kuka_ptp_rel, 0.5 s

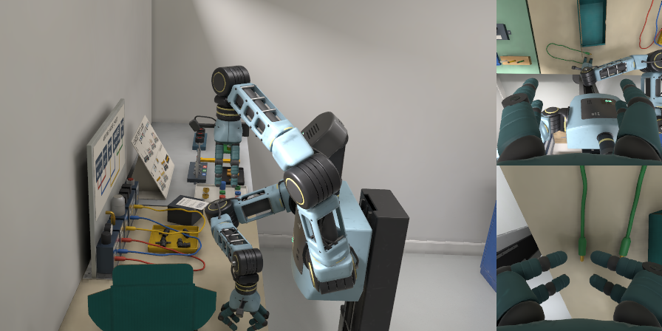R joints 69 5 -92 114 70 -95 120, 259 64 51, 0 -1 -100, 98 -21 0, 27, tips 19 -22 109, 19 21 109, -19 21 109, -19 -21 110. L joints 164 20 -116 72 -26 116 -39, 331 111 544, 0 0 -100, 0 -100 0, 112, tips 19 66 131, 19 -66 131, -19 -66 131, -19 66 131. Torso joints 748. Base. Camera 358 1358 1032, -6 -93 -35, -100 4 6

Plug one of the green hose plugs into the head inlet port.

R: PTP_REL {A1 -0.65, A2 -2.67, A3 -0.50, A4 -4.81, A5 -0.76, A6 1.08, A7 -1.84}
R: GRIP(26.3)
L: PTP_REL {A1 0.04, A2 0.07, A3 0.00, A4 0.08, A5 0.00, A6 -0.01, A7 0.01}
